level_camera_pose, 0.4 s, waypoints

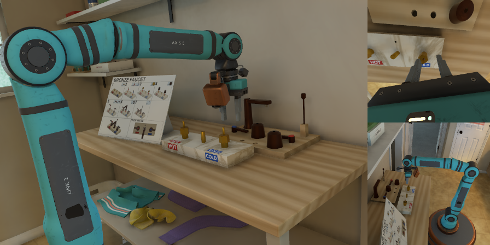R 127 243 1015, 0 100 1, 84 0 -55, 39. Base. Camera 382, -3 23 97, 99 11 0
R532561504500600501584500445039 B500500500

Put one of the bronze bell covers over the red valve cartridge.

R562563506500600500584500445063
